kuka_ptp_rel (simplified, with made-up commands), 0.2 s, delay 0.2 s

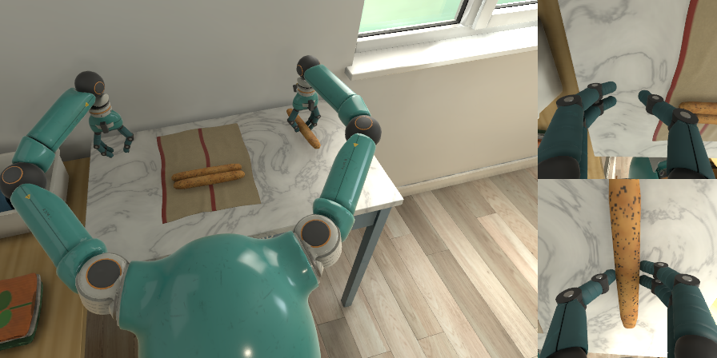R joints 128 71 -89 62 105 -95 96, 633 -362 915, 0 0 -100, 22 -98 0, 30, tips 0 -23 145, 12 24 146, -12 23 147. L joints 126 67 -70 75 -79 106 -50, 595 256 966, -1 0 -100, 3 -100 0, 30, tips 0 24 146, 12 -23 147, -12 -23 147. Torso joints 330. Base. Camera -313 -28 1748, 65 -14 -75, -22 -98 0

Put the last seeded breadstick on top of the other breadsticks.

R: PTP_REL {A1 1.45, A2 -1.07, A3 0.55, A4 8.31, A5 1.32, A6 0.75, A7 -2.25}
R: GRIP(14.8)
L: GRIP(29.7)
